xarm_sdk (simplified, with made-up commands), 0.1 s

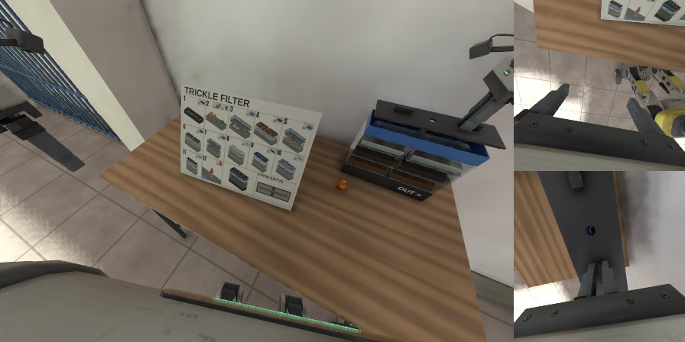R 537 -424 260, -1 0 -100, 95 -31 -1, 11. L 261 390 302, 0 0 -100, -35 -93 0, 106. Base. Head 10 52. Camera 114 13 510, 61 11 -79, 17 -99 0
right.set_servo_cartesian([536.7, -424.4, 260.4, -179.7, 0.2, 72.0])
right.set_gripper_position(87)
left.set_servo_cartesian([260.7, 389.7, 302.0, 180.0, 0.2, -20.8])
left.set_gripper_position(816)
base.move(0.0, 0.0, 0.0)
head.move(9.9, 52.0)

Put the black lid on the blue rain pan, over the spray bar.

right.set_servo_cartesian([539.1, -427.0, 244.4, -180.1, 0.2, 72.0])
right.set_gripper_position(1)
left.set_servo_cartesian([260.3, 389.8, 302.0, 180.0, 0.2, -20.8])
